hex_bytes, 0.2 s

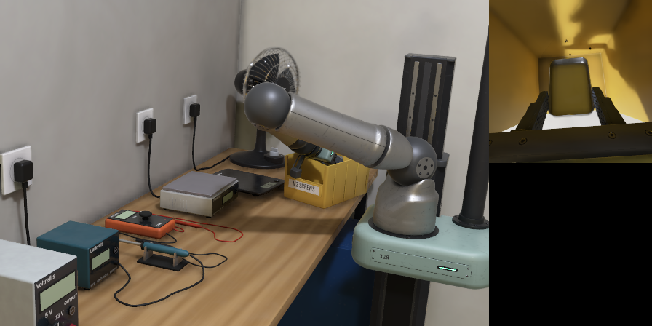R 282 472 1820, 58 49 65, -75 0 66, 59. Camera 1351, 1 26 97, 100 -5 0

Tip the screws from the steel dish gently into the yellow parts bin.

77B7F976582295F8268BD
